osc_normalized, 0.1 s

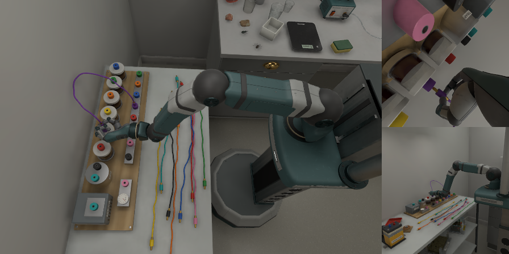R 797 -60 145, 78 -63 -4, 63 77 4, 2, tips 18 33 107, 19 55 109, 6 45 63. Base. Camera 477 358 994, -5 -44 -90, -100 -1 6

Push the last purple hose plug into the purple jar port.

[0.000, 0.000, -0.023, 0.000, 0.000, 0.000, 1.00, 0.000, 0.000, 0.000, 0.000, 0.000, 0.000, 0.000, 0.000, 0.000, 0.000, 0.000, 0.000]
